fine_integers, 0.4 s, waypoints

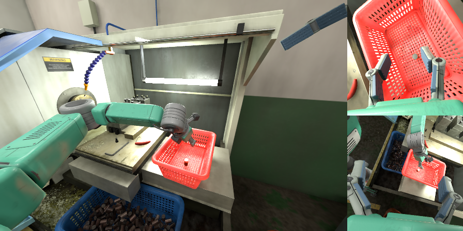R 421 -31 519, -18 74 -65, 95 29 7, 116. L 553 224 168, 64 5 -77, -14 -97 -18, 56. Base. Head 30 22. Camera 124 48 481, 80 46 -38, 50 -87 0
42102,-3129,51903,-13898,-19521,-7190,11600,55253,22426,16816,-28317,2956,-10107,5591,0,0,0,5230,3834

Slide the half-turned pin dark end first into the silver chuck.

42103,-3151,51886,-13896,-19533,-7201,11600,56600,22342,9575,-28318,2957,-10136,5589,5,-7,0,5230,3834
